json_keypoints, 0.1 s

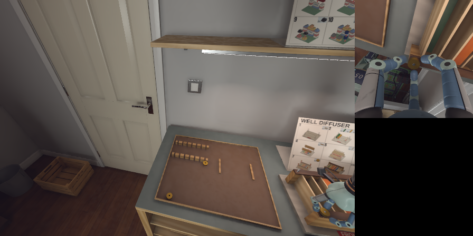R 376 -251 991, -2 0 -100, -14 -99 0, 36, tips 0 -26 146, 23 13 146, -22 13 147. Base. Camera 54 229 1574, 78 18 -60, 22 -98 0
{"arm": {"points": [378.4, -250.7, 1111.1, 379.8, -222.8, 991.1, 372.0, -278.4, 991.2], "thumb": [0.0, -26.3, 146.2], "index": [22.9, 12.6, 146.3], "middle": [-22.1, 13.4, 146.5]}, "base": [0.0, 0.0, 0.000]}

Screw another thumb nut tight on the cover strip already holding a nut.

{"arm": {"points": [379.1, -249.5, 1107.8, 379.0, -232.1, 987.8, 374.1, -266.7, 987.8], "thumb": [0.0, -15.0, 146.2], "index": [12.7, 7.5, 146.3], "middle": [-11.8, 7.2, 146.5]}}
